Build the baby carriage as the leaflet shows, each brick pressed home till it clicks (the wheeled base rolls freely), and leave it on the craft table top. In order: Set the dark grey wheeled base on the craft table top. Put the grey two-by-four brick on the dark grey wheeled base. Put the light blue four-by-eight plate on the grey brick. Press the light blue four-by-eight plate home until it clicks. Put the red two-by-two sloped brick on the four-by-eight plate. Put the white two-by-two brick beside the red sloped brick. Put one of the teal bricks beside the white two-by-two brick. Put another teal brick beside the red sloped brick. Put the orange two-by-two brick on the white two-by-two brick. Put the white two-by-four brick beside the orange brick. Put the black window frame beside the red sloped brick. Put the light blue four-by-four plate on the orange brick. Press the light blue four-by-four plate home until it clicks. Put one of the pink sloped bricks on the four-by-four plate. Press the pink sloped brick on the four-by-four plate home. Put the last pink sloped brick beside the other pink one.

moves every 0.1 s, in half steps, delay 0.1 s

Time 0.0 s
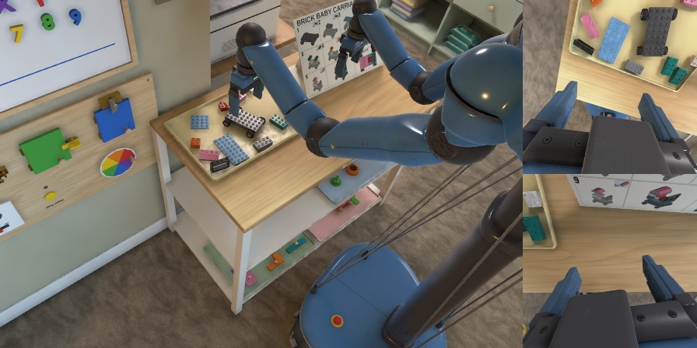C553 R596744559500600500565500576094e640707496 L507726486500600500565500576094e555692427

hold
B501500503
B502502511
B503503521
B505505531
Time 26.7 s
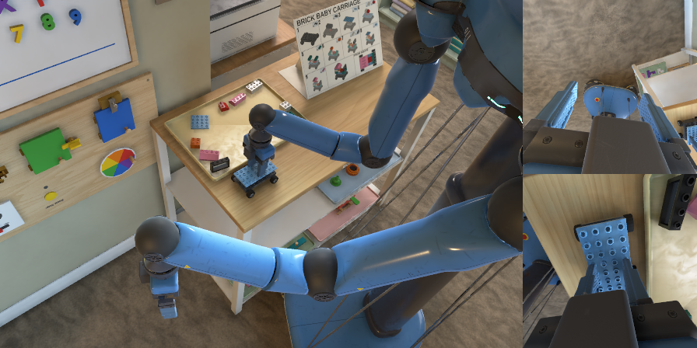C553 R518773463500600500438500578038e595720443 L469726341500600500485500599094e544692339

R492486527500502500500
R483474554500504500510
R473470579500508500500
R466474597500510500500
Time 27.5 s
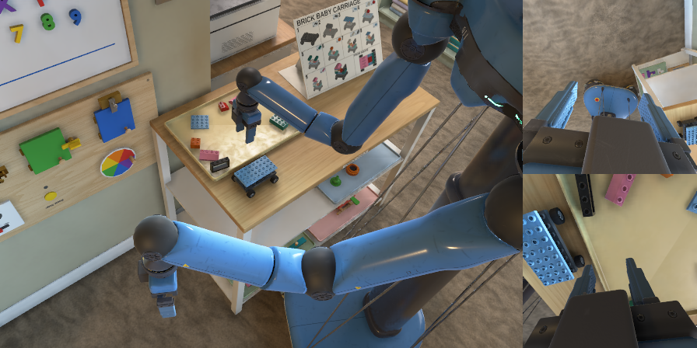C553 R507765495500600499446500584048e577718453 L468726342500600500485500599094e544692339

R463484608502510500500
R463484608502510500500
R461484608502510500500
R461484606502510500500
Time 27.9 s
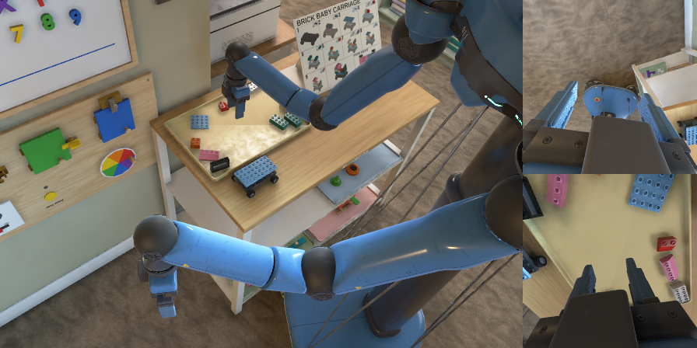C553 R499762519500600499452501588048e562711467 L468726342500600500485500599094e544692339

R465484600502510502500
R468486589502508502500
R474488571502506500500
R481490552502504500500
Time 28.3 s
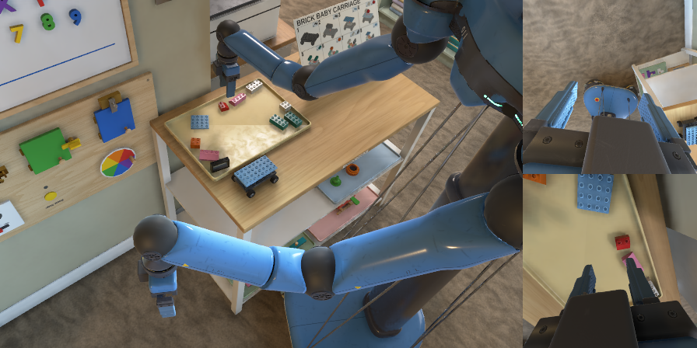C553 R492759538500600500458501591048e550698483 L468726342500600500485500599094e544692339

R490496527
R497498508500502502500
hold
hold
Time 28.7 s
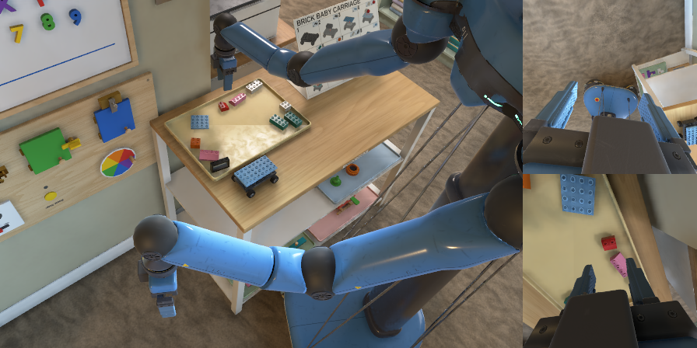C553 R489758545500600500460500592048e546692489 L468726342500600500485500599094e544692339

hold
hold
R500504500 L500504500
R500516500e500516500 L500516500e500516500
R500530500e500536500 L502532500e500534500
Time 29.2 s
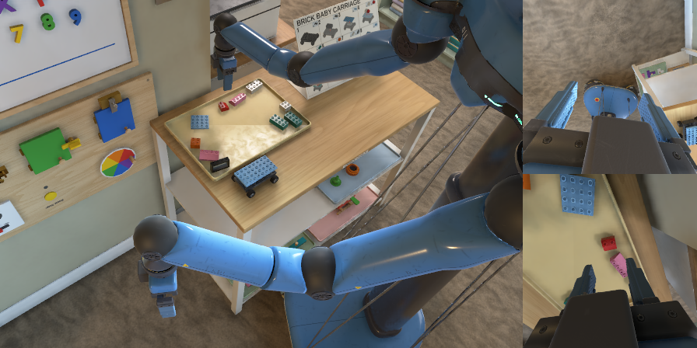C553 R489759545500600500460500592048e546692489 L468726342500600500485500599094e544692339

R500544500e500544500 L502544500e500544500
R500552500e498542500 L500552500e502544500
R500548500e500540500 L500548500e502542500
R500542500e500540500 L500542500e500540500
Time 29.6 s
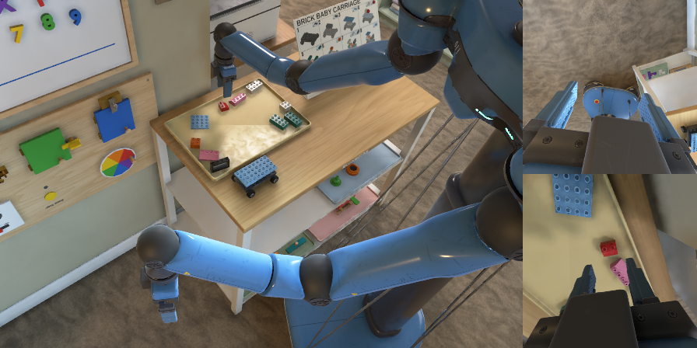C553 R489768545500600500460500592048e546700489 L468736342500600500485500599094e545701339

R500538500e500540500 L500538500e500540500
R502534500e500542498 L500534500e498540500
R500524500e502542498 L500524500e496536500
hold
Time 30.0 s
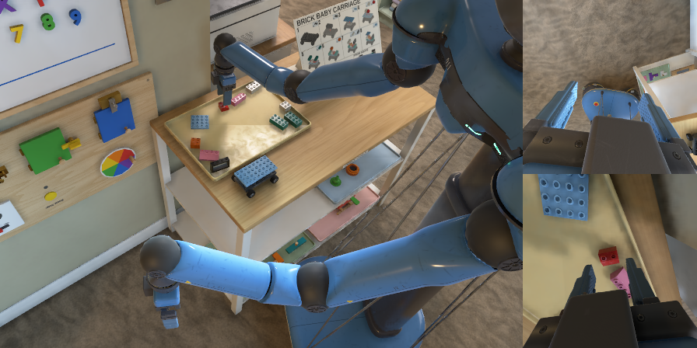C553 R489777545500600500460500592048e546709489 L468745342500600500485500599094e545710339

hold
hold
hold
hold
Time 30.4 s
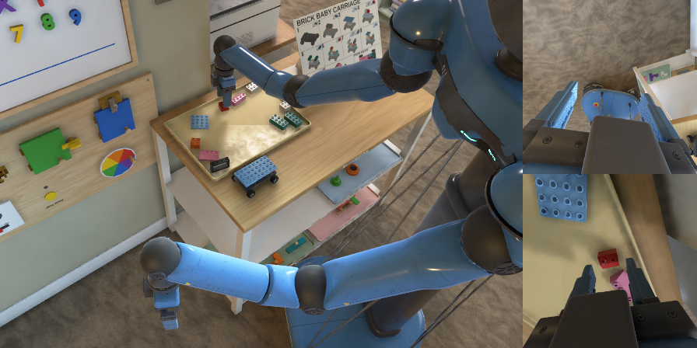C553 R489778545500600500460500592048e546712489 L468746342500600500485500599094e544712339

R500520498500496500500
R500536498500492500500
R500534498
R500522500
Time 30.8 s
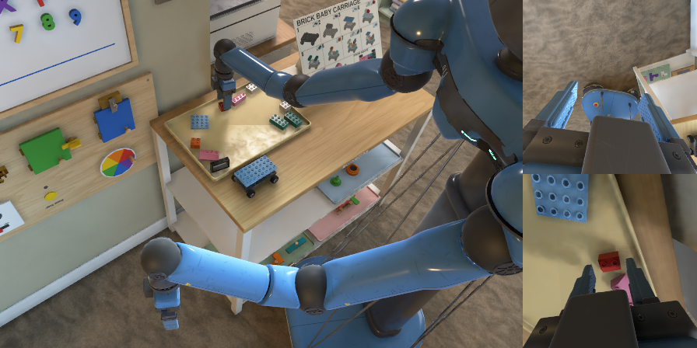C553 R489782544500600500458500591048e546712490 L468746342500600500485500599094e544712339

R500512500
hold
hold
R500500500500500500460
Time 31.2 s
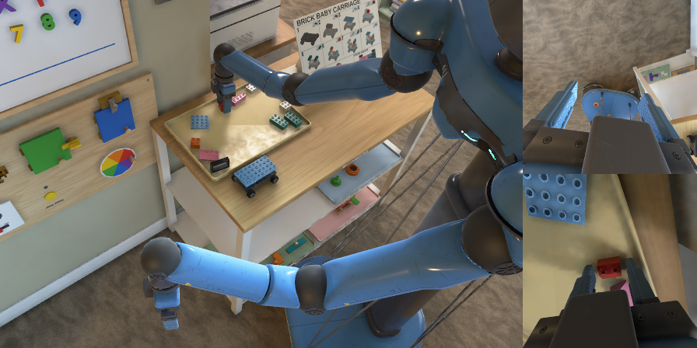C553 R489786544500600500457500590048e545711490 L468746342500600500485500599094e544712339

R500500500500500500460
R500498500500500500460
hold
R502500500500500500463
hold
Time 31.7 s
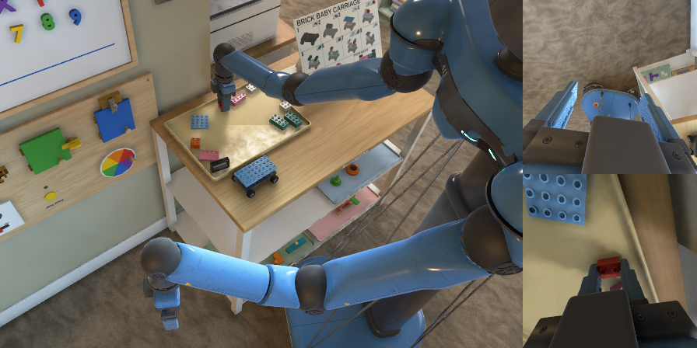C553 R489785544500600500457500590031e545711490 L468746342500600500485500599094e544712339

hold
R500494500
R500490500
R500492498
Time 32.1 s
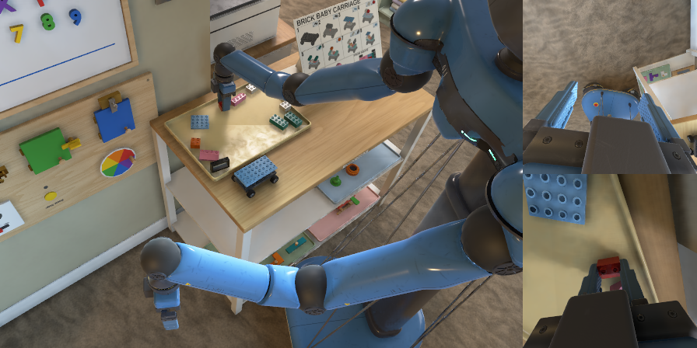C553 R489785545500600500457500590031e545711490 L468746342500600500485500599094e544712339

hold
R500498500
hold
L500498500
R500488500e500488500 L500488500e500488500
R500472500e500472500 L500472500e500472500
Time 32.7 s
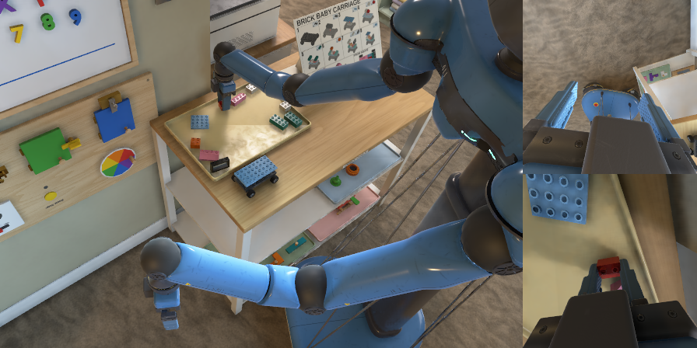C553 R489784544500600500457500590031e545711490 L468746342500600500485500599094e544712339

R502458500e500462500 L502460500e500462500
R502454500e500460498 L502454500e500458500
R502456500e500460500 L502456500e500458500
R500468500e498460500 L500466500e502462500
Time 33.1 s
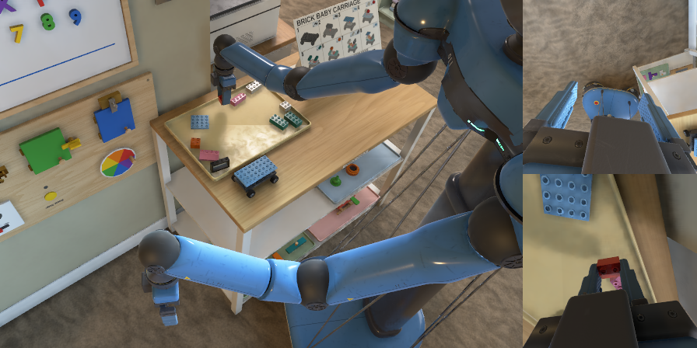C553 R489776544500600500457500590031e546704490 L468738342500600500485500599094e544705339

R500484500e498474500 L500484500e502478500
hold
hold
hold
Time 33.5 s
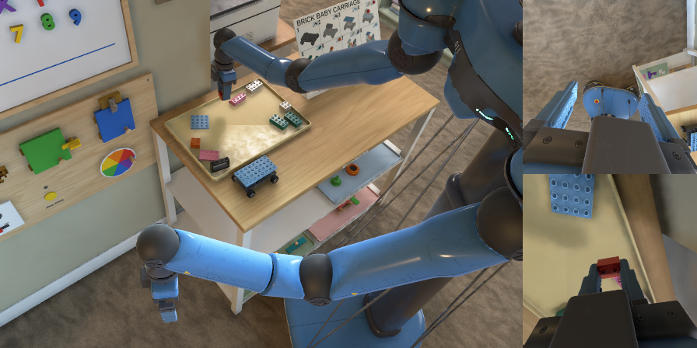C553 R489772544500600500457500590031e545698490 L468734342500600500485500599094e544700339

hold
R511498471500498500500
R525496440500494500500
R537496414500492500500
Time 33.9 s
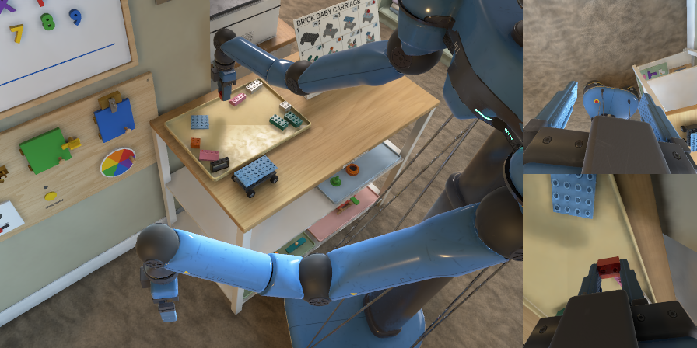C553 R490771542500600500457500590031e547701487 L468734342500600500485500599094e544700339

R541492402500492500500
R543494396500492498500
R543494394498490498500
R543494394498490500500 L500500500
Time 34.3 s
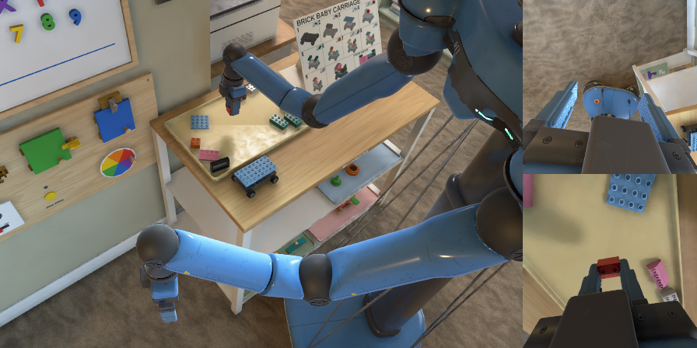C553 R497770525499600501452499588031e560716471 L468734342500600500485500599094e544700339

R545494396498490500500
R545494396498490498500
R545494394500492498500
R543494394500492500500
